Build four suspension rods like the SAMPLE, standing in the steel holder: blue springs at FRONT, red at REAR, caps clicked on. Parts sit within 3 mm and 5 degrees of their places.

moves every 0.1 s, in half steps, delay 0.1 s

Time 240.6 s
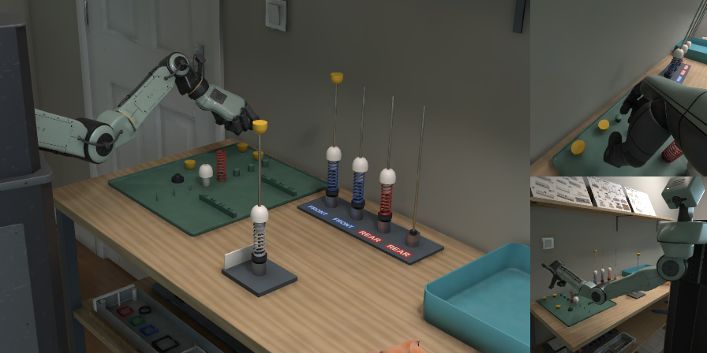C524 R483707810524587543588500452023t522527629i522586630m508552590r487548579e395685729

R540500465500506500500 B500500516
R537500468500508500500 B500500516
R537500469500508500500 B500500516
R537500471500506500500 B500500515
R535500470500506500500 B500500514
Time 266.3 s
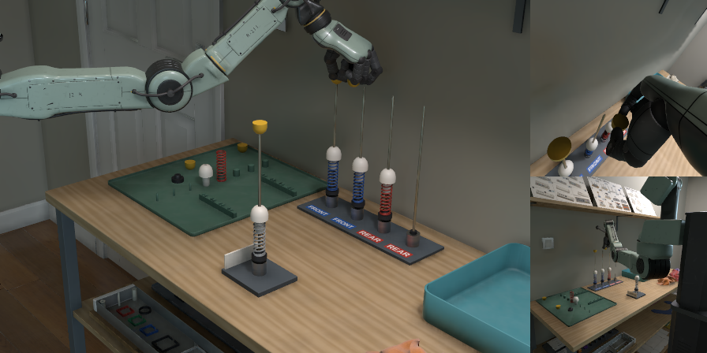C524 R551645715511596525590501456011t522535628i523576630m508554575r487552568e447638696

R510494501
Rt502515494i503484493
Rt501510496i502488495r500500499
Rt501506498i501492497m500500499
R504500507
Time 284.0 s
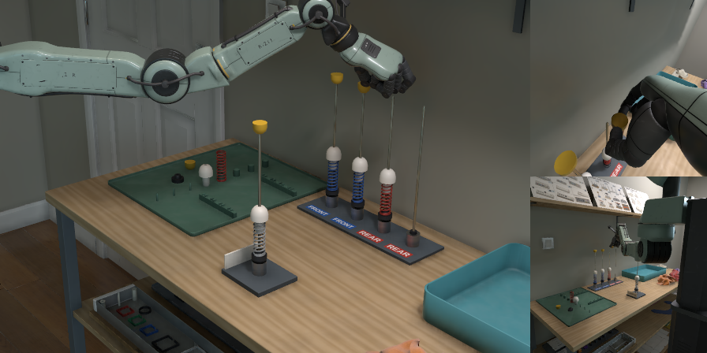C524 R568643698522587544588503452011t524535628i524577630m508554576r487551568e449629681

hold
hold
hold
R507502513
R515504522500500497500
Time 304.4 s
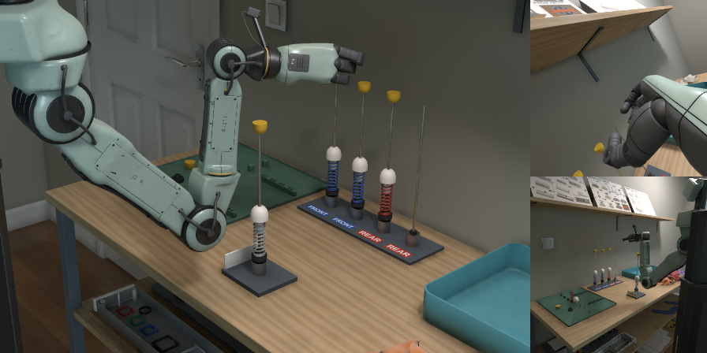C524 R540620675559533574580485442025t522525629i522587630m508552589r487548580e465694638

R471524599497492516500
R471524599497492516500
R471524599495492516500
R469524599493494516500
R467524598493494516500
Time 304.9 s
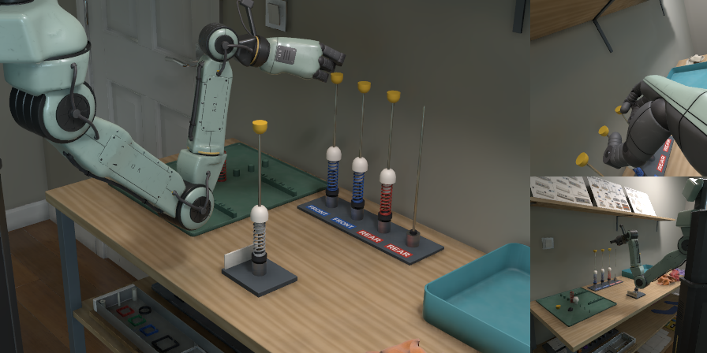C524 R531628703548543577586497448025t522525629i522587630m508552589r487548580e458690653

R467526596493494516500
R467528594491494516500
R467530594489494515500
R467532594489496513500
R465538594489496513500
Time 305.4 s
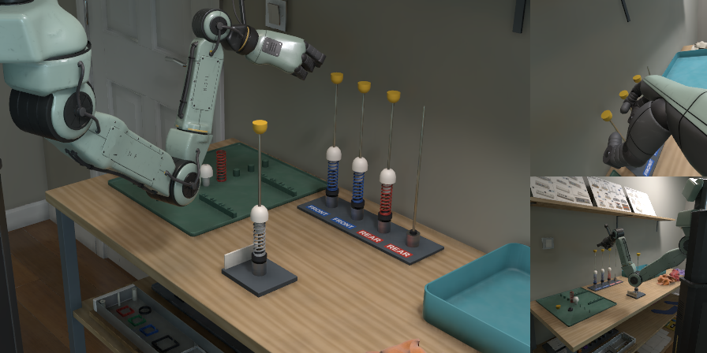C524 R521636730537556575588506453025t522525629i522587630m508552589r487548579e450682667

R463542590489496513500
R462546586489496513500
R462552582489496513500
R460558576489496511500
R456564570491498510500
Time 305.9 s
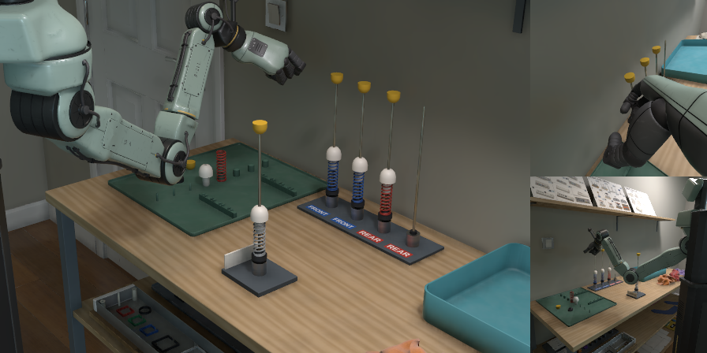C524 R510649755526568569588512454025t522525629i522587630m508552589r487548580e443675677

R453568564491498510500
R449570557492498508500
R443572551492500508500
R438574545492500506500
R434572537492500504500
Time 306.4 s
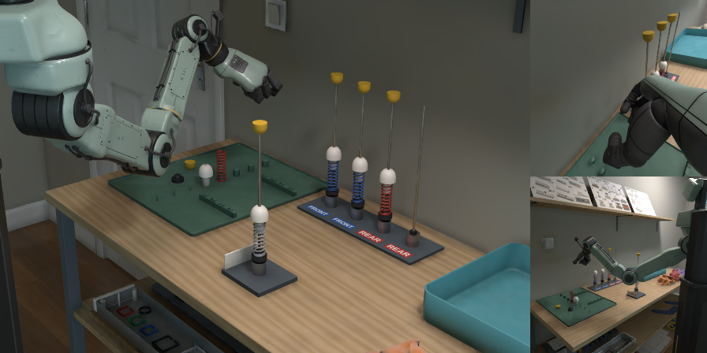C524 R495669772520576562588515454025t522525629i522587630m508552589r487548580e434674681

R428574530492500504500
R425570524494500502500
R421568518494500500500
R419568514492500498500
R417568510492502498500
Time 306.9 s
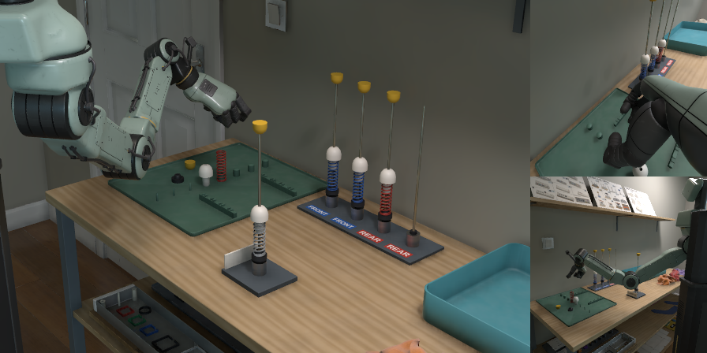C524 R474690780519581556587513453025t522525629i522587630m508552589r487548580e422677682

R418568504490502497500
R418568498488502495500
R418568494488502495500
R422570492488502495500
R442574493490502497500
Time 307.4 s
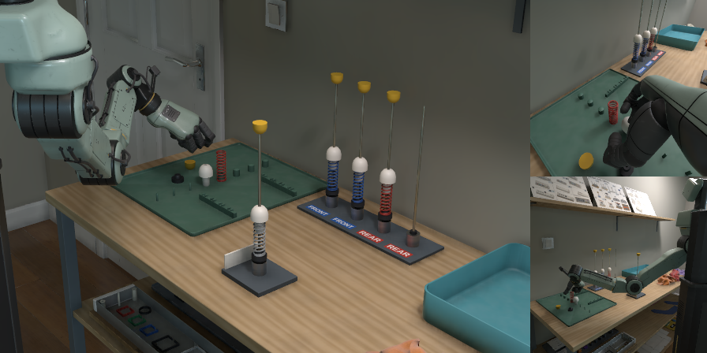C524 R452709780523585548586504450025t522525629i522587630m508552589r487548580e409680681

R464572496494500500500
R482556499
R496536498498500500500
R500516498
hold
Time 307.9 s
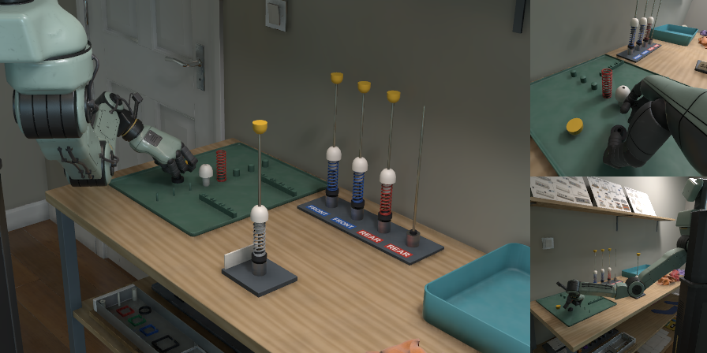C524 R443726778526587543586500449025t522525629i522587630m508552589r487548580e404680680

R500500500
hold
hold
R500506500
R500514500
R500524498
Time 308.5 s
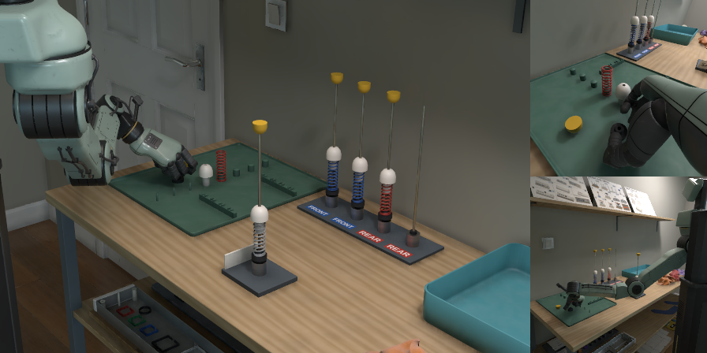C524 R442727779526587543586500449025t522525629i522587630m508552589r487548580e404680681

R500530498
R500528500
R500518500
R500508500
hold
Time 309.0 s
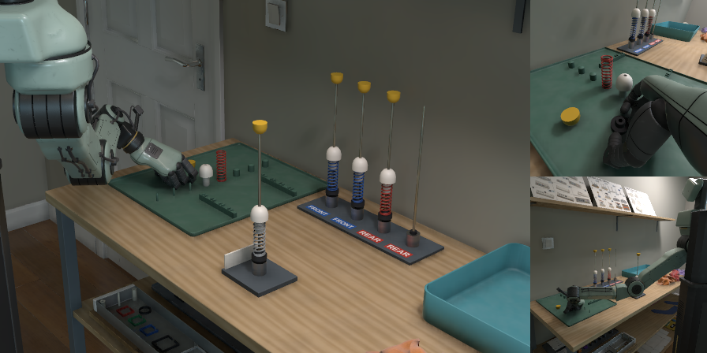C524 R442734778526587543586500449025t522525629i522587630m508552589r487548580e404680681

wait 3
Rt500503500i500497500
Rt500505500i500495500
hold
Rt500503500i501495500
Ri501495500
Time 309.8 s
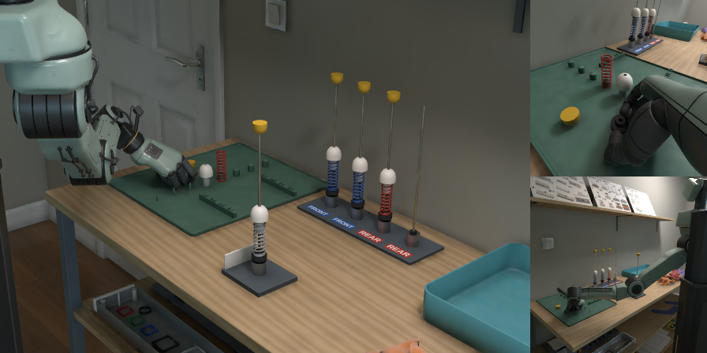C524 R443734778526587543586500449020t522529629i523584630m508552589r487548580e404680681

Rt500502500i501495500
Rt500499499i500499499
Rt500502498i500498498m500500497r500500497
Rt501506498i501495498m500500496r500500496
Ri501495498m500500496
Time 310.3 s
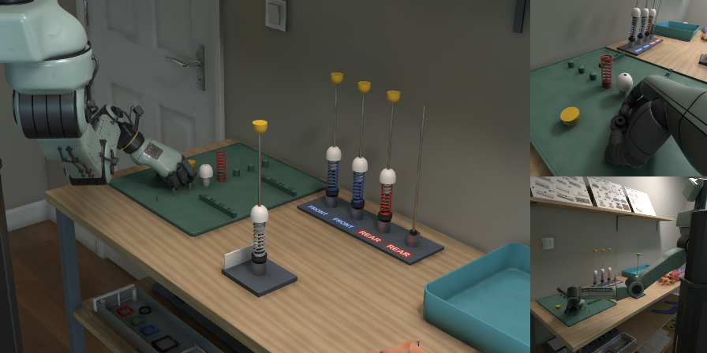C524 R443734778526587543586500449017t522530628i523580630m508552588r487549579e404680681

R500492500t501506499i501493498m500500496r500500497
R500480500t501506498m500500496r500500497
R500458500i501492498m500500496r500500497
R502430500502500500500t500506498m500500496r500501497
R510410499504500502500m500500496r500501497
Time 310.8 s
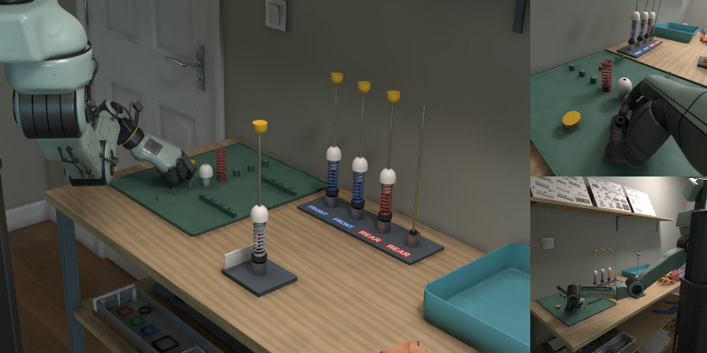C524 R443729779526587543586500449014t523532628i523579630m508553581r487549573e404680680

R522404499508498502500
R534404502512498501500m500501497r500501497
R546406502518498503500
R556408503522496503500
R560412501522496503500t501506498r499501499
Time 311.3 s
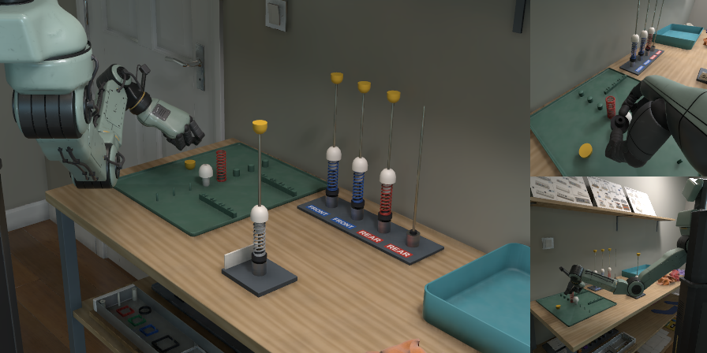C524 R448706779523583550587505451014t522533628i523579631m508553576r487550569e408682680

R564414501518494501500
R568416499516492499500
R568418493512488497500
R569420487510486495500
R567420481508484492500
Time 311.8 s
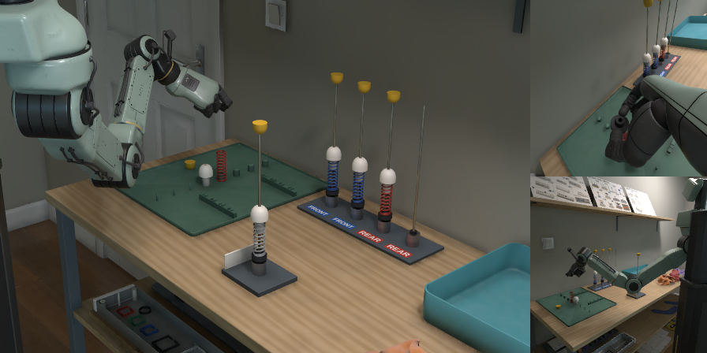C524 R467679780517573566590515460014t523533629i523578630m508554576r486551568e419681680

R565418475509480488500
R560416467509480484500
R554418457507482480500
R549422446507482480500
R545428438507484478500
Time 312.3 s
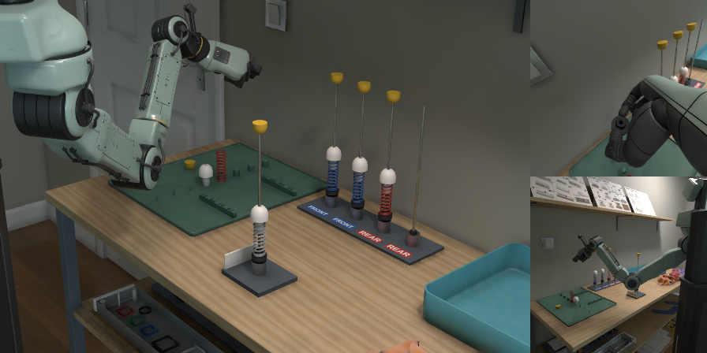C524 R483658774513567573597508476014t523533629i523578630m508554576r486551568e430681677

R542434428507486478500
R538440420507488480500
R536446416507492480500
R535452412507494482500
R535460408507494484500
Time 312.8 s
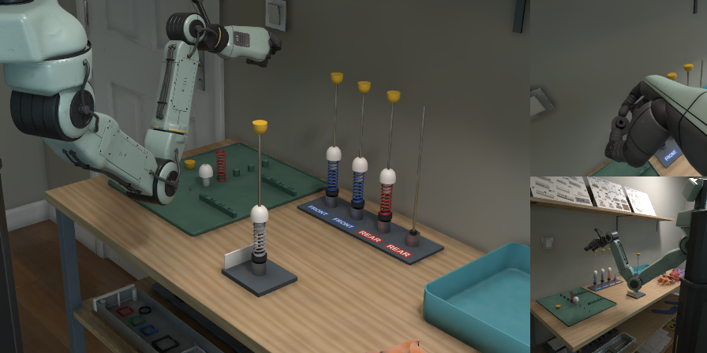C524 R497637752515558580599488490014t523533629i523578630m508554576r486551568e440686669

R535468404505496486500
R535474402505498488500
R535478402503500490500
R535482402500500492500
R535488402500500494500
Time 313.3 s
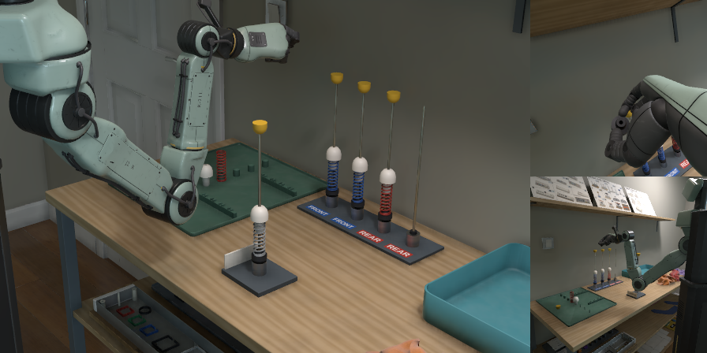C524 R507628726520552583597475492014t523533629i523578630m508554576r486551568e451691657

R539492402498500494500
R545496402496502496500
R549502404494502500500
R553506409492500502500
R561508413490500503500
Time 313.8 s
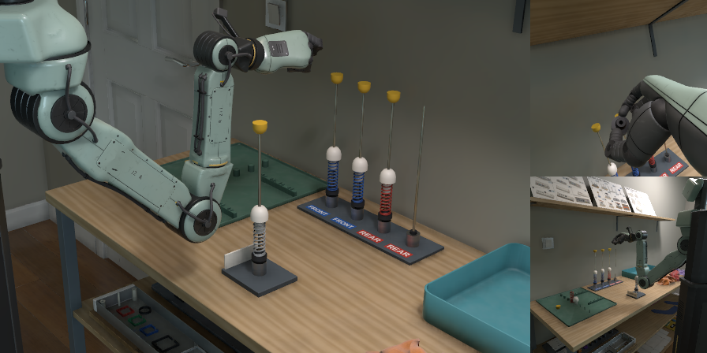C524 R519626699523553582595471492014t523533629i523578630m508554576r486551568e464693641

R568510419486498503500
R576510426484496503500
R583512434482496505500
R589510442482494505500
R595510453482492505500
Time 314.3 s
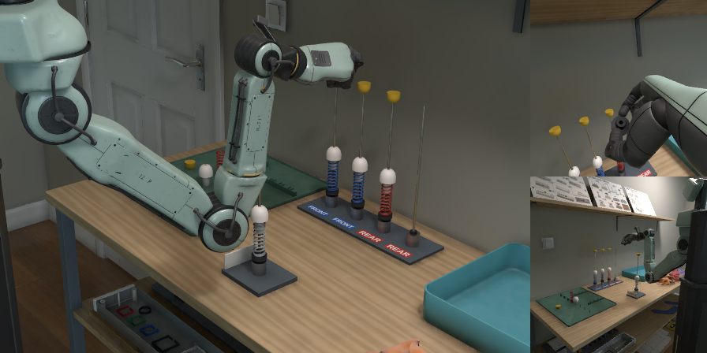C524 R539630677519564574596473499014t523533629i523578630m508554576r486551568e479687624

R600510463482490505500
R602512473480486505500
R597516481482486503500
R589518491484486503500
R582522498486486505500
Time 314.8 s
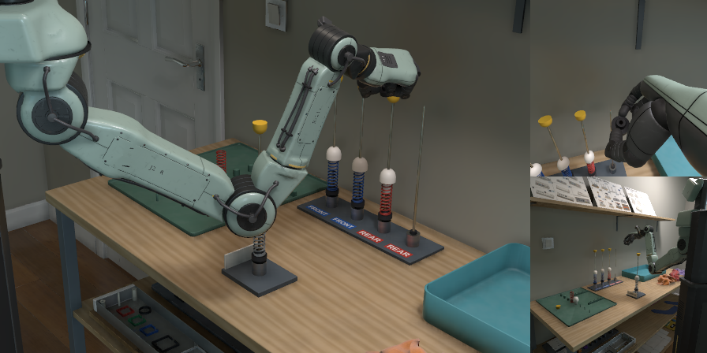C524 R566634667507578563597479516014t523533629i523578630m508554576r486551568e493673615

R572528502488486507500
R562536505490486509500
R558540509490486509500
R551536515492488510500
R543528522492490510500
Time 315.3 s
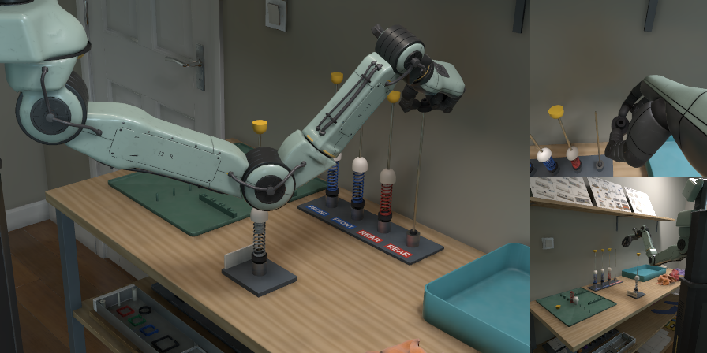C524 R585643667490585552594491533014t523533629i523578630m508554576r486551568e501658614

R535524528492490510500
R520508541494492506500
R501488554496496502500
R491480550496498500500
R488482537
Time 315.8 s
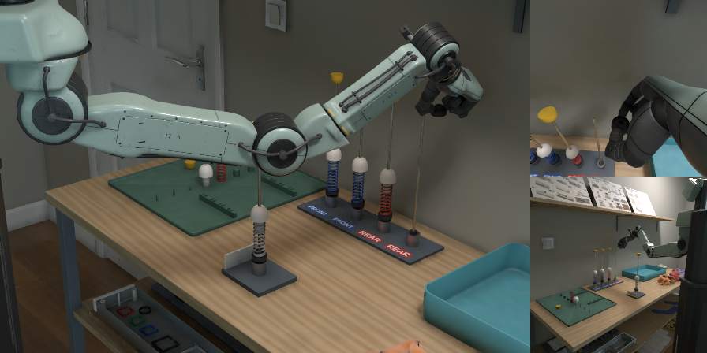C524 R592646675478586546591501542014t523533629i523578630m508554576r486551568e506642618

R493490518
R498498506
hold
hold
hold
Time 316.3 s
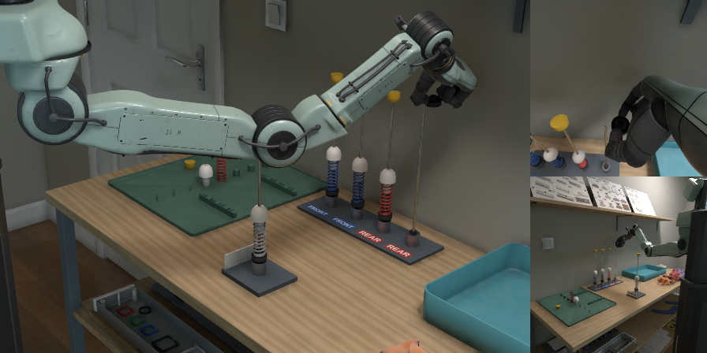C524 R590644680478587545591501542014t523533629i523578630m508554576r486551568e505641622

hold
hold
R500498500
hold
hold
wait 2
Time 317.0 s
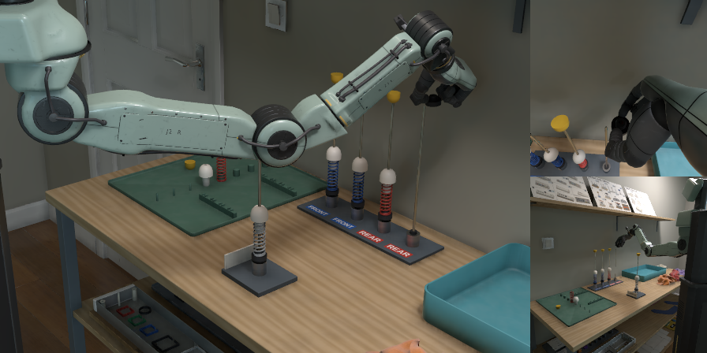C524 R590644681478587545591501542014t523533629i523578630m508554576r486551568e505641622

R493502512
R489502523
R486506529
R487508525
R491512516
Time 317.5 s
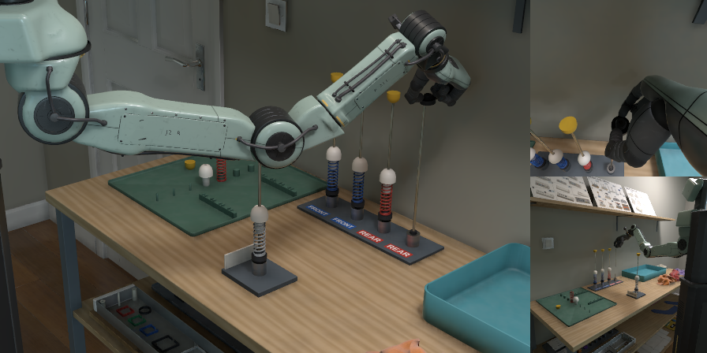C524 R588644685478587545591501542014t523533629i523578630m508554576r486551568e504643624

R498514504500500502500
R500516500
R500520500
R500536500
R500552500
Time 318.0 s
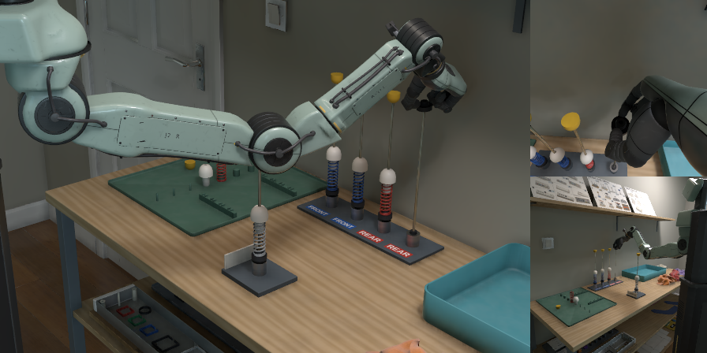C524 R587650687478587545591502542014t523533629i523578630m508554576r486551568e503646625

R500578498
R500596500
R500608500
R500608500
R500608500
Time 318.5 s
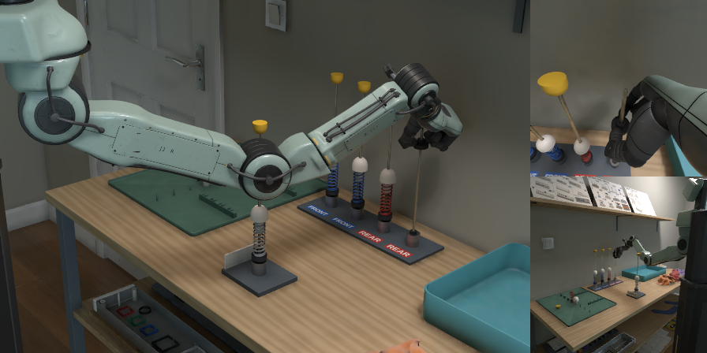C524 R587671687477587545591502542014t523533629i523578630m508554576r486551568e499659624

R500608500
R500608500
R500608500
R498606500
R498600500
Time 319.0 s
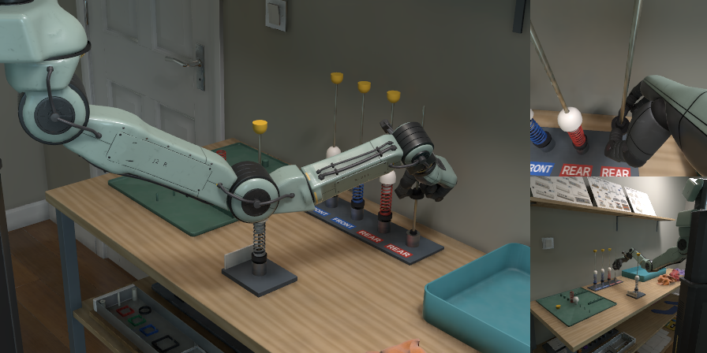C524 R587704687477587545591502542014t523533629i523578630m508554576r486551568e493670622

R500580500
R500558500
R500540500
R500526500
R500512500
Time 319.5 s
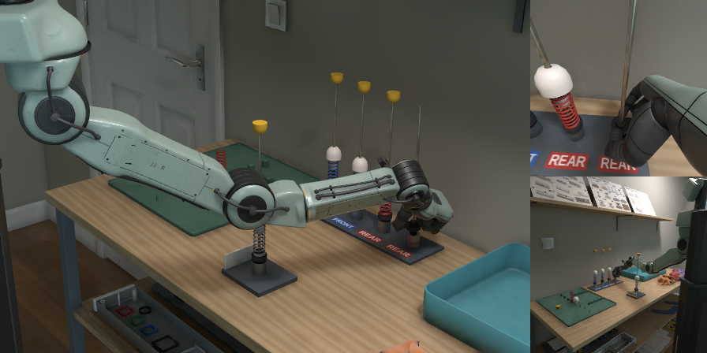C524 R587722687477586545591502542014t523533629i523578630m508554576r486551568e491674622

hold
hold
hold
Rt500505498i501495498
Rt500501500i500499500
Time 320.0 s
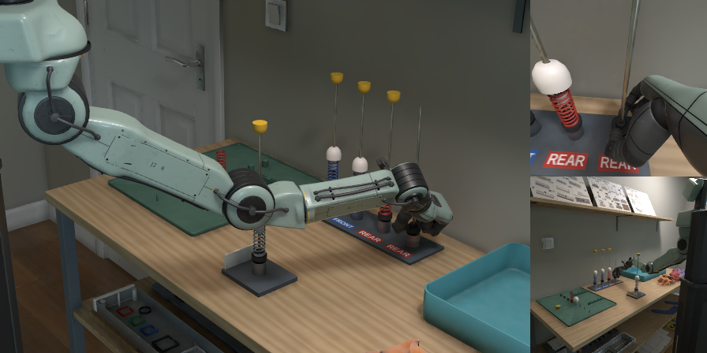C524 R587723687478587545591502542014t523533629i523578630m508554576r486551568e491674622

Rt500499500i500501500
hold
Rt500498500i500501500
Rt500498500i500502500
Rt500495500i499504500
